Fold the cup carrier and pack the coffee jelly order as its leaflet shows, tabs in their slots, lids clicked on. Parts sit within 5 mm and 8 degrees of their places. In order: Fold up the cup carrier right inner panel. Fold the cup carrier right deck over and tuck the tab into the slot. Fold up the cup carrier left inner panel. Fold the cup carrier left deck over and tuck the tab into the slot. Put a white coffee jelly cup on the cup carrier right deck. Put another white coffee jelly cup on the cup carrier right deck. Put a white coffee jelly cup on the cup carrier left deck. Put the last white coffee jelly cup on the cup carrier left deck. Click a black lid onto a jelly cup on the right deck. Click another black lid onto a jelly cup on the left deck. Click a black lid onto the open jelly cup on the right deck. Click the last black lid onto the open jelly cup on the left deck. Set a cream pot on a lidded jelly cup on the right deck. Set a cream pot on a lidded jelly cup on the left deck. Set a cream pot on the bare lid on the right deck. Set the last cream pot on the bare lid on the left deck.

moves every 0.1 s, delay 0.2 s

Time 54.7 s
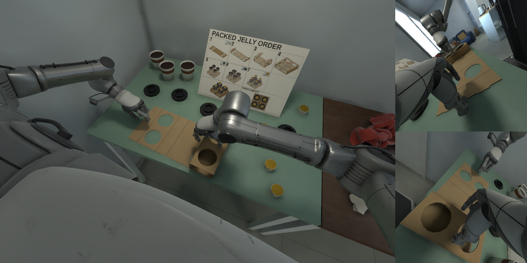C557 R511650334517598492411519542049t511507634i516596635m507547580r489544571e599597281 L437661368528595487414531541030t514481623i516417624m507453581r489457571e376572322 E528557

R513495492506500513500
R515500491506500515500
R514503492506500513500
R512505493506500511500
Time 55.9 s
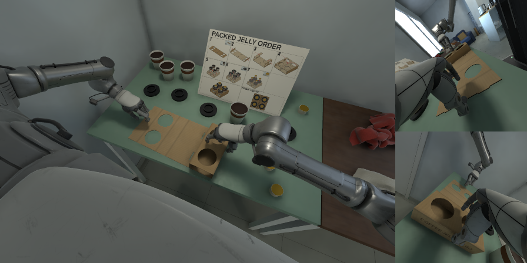C557 R519650329482598510412479542049t511507634i516596635m507547580r489544571e616608256 L437661368528595487414531541030t514481623i516417624m507453581r489457571e376572323 E528557

hold
R500499498
R500499498
hold
hold
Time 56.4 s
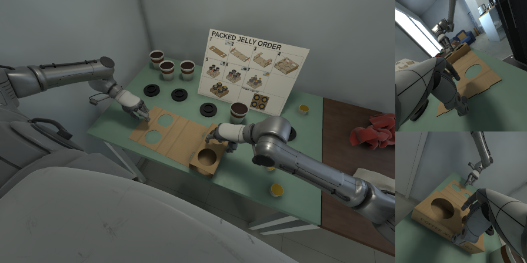C557 R519650329482598509412479542049t511507634i516596635m507547580r489544571e616608256 L437661368528595487414531541030t514481623i516417624m507453581r489457571e376572322 E528557

R499505498500501500500 L502503500501500502500
R498511497500503500500 L504508501502501503500
R498512498 L505510501502502504500
R499510498 L505509501502502504500
R501508498500500500500 L507505498
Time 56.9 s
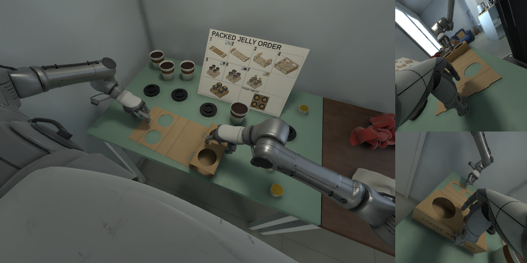C557 R519653329482598510413479544049t511507634i516596635m507547580r489544571e615611255 L438664368525596488414528542030t514481623i516417624m507453581r489457571e377574324 E528557

L509502496501500501500
L507501496
Ri501498501 L505500497
L504496497
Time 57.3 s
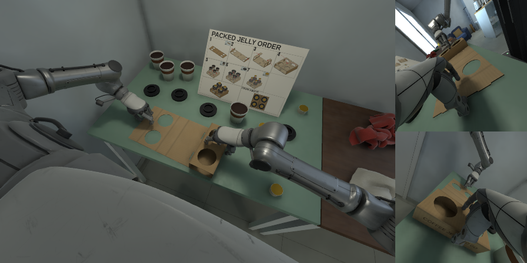C557 R519654329480597511413477544049t511507634i515597635m507547580r489544571e615612254 L440666369521597489413524544031t514482622i516417624m507453581r489457571e378574325 E528557

L502492498499500498500t501496501
Ri501498501 L494493503t501494500
R500506499i501498501 L487498506t501493499
L489505504501500502500t500497499e503501504
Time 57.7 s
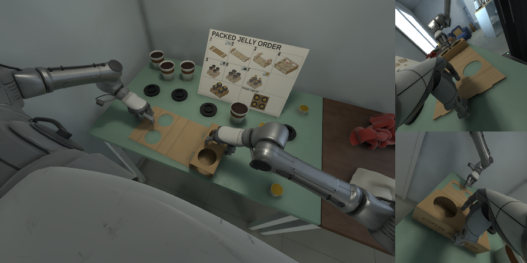C557 R519654329479597511413477544049t511507634i516596635m507547580r489544571e615611254 L441664368522597489413524543034t514485623i516417624m507453581r489457571e377573324 E528557

L496509501502501504500t500501500
L503506499502500503500
L508501495
L510501493
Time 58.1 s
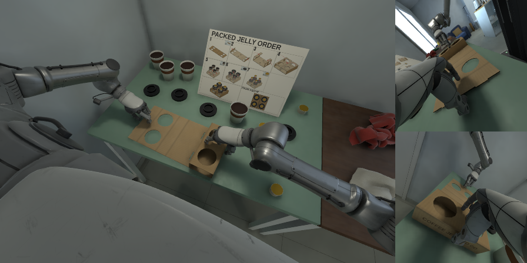C557 R519654329479597511413476544048t511507634i516596636m507547580r489544571e615611254 L437666370519598490413521544028t515479622i516417624m507453581r489457571e378573325 E528557

L510500494
Ri501497500 L506496496497500495500t500501501
L503492498495500489500
L502487499495500488500
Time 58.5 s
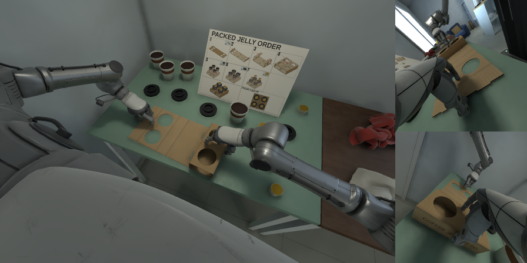C557 R519654329479597511413476544048t511507634i516596636m507547580r489544571e615612254 L440665369519598491413521544032t514483622i516417624m507453581r489457571e378573325 E528557

L503482498495501491500t501495500
L505479497497501494500t501494499
L507479496498500496500t501492499
L508477495t502490499e497486502
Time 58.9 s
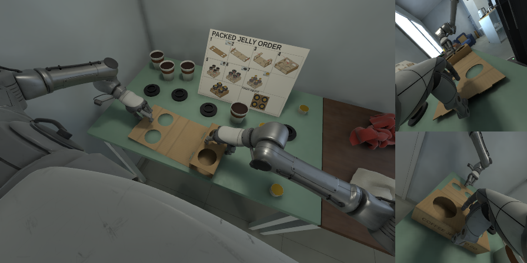C557 R519654329479597511413476544048t511507634i516595635m507547580r489544571e615611254 L441661368532594484417535542035t514486623i516417624m507453581r489457571e378575324 E528557

L510476494t502488499
Ri501499501 L512475493500500500500t502487499
L515475491500500501500t502486499
L519474489501501502500t503485499
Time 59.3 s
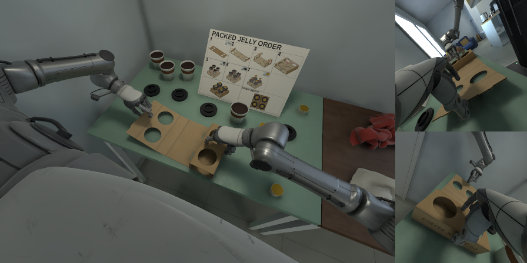C557 R519654329479597511413476544048t511507634i516595635m507547580r489544571e615611253 L444650367534593483417538542036t513488622i516417624m507453581r489457571e375566323 E528557

L523473487501501502500t503484498
L526474486501500502500t503484498
L526478486501500502500t503485498
L513490491t502488499
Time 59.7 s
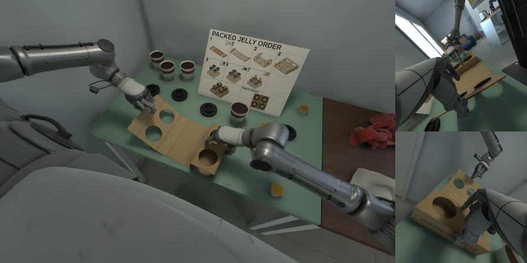C557 R519654329479597511413476544049t511506634i516595636m507547580r489544571e615611254 L450639364529595486416532543032t514483622i516417624m507453581r489457571e374556323 E528557

Ri501499500 L498503499t501494500
L484515506499500499500t500498501
L477523511t500501501e502515501
L475529512t499503501e505519504
